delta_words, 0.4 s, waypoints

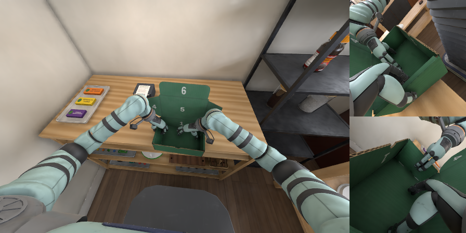R 61 560 299, -2 100 1, -96 -3 29, 81, tips 13 -8 102, 18 89 104, 4 90 105. L -89 529 307, -16 99 2, -98 -16 9, 15, tips 12 -27 103, 17 -53 104, 4 -56 105. Base. Head 6 46. Camera 1373, -1 79 61, 100 1 0

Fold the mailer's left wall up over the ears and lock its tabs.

R right 1 down 9 away 1 tipaway 0 close 10t499502501i500500500m497496502 L left 2 down 1 away 1 tipaway 0 close 15t504472487i499518493m500514495 B500500500 E500500
